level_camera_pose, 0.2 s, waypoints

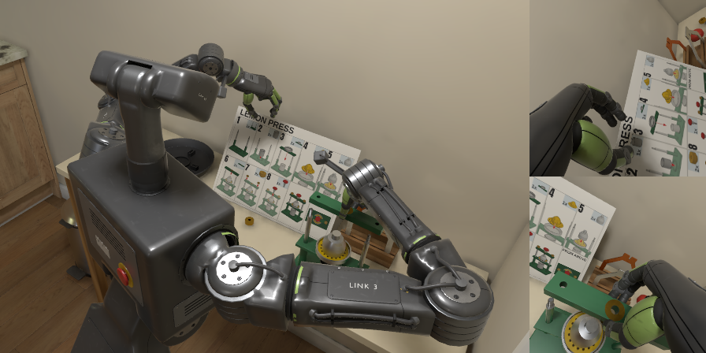R 245 710 789, -14 98 13, 58 -2 82, 26, tips 15 26 124, 24 67 126, 6 67 125, -10 43 56, -22 42 51. L 40 644 1107, 22 95 22, -97 23 -2, 34, tips 14 -22 124, 24 -71 125, 6 -71 125, -10 -40 66, -22 -39 60. Base. Camera 977, 4 62 78, 100 -7 0
R561678447486598513558498582026t500500500i500500500m500500500r500500500l500500500 L510661527522595522403523498034t500500500i500500500m500500500r500500500l500500500 B500500500

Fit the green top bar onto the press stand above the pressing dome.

R559681447482598512554500584012t503525491i498486496m500490496l501499501 Lt500501500i500499500
